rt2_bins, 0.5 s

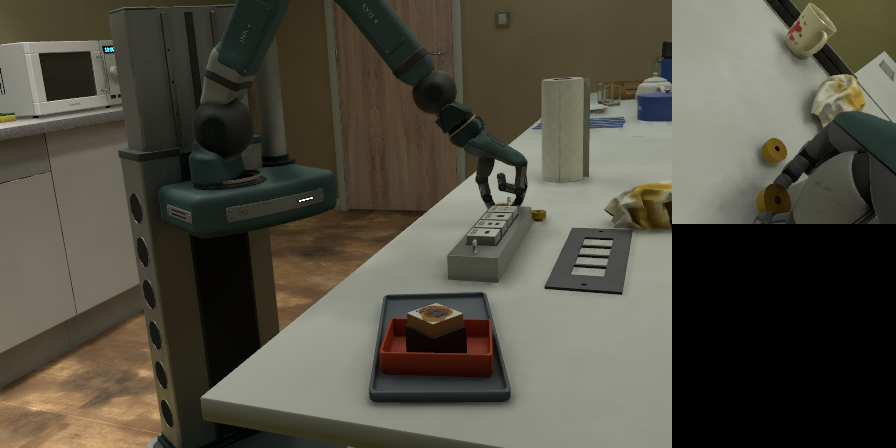R 421 353 34, 0 0 -100, 74 68 0, 12, tips 15 27 124, 15 65 125, 6 44 66. Base. Camera 1216 -565 318, -80 55 -24, 58 81 -8

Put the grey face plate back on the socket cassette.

0 109 147 123 128 128 142 255 128 128 128 128 128 128 128 129 126 128 128 128
